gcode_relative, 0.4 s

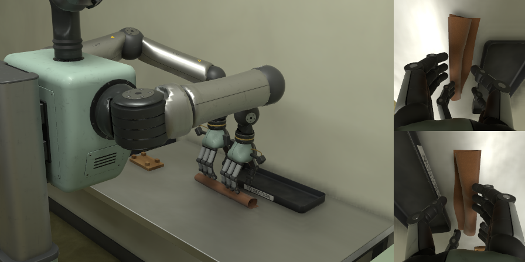R 601 -52 47, -1 4 -100, -100 8 1, 49, tips 0 -34 145, 23 32 146, 0 33 147, -23 32 146. L 589 40 66, 0 -4 -100, 100 -8 1, 44, tips 0 32 145, 23 -30 146, 0 -30 147, -23 -30 147. Base. Camera -534 -1041 759, 65 68 -34, 73 -69 1

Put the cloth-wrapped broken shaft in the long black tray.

T1 G91 G1 X12.2 Y-1.0 Z1.1 A-0.3 B-3.4 C0.1 S47.3
T2 G91 G1 X1.9 Y0.7 Z-2.1 A0.0 B0.0 C1.0 S44.5
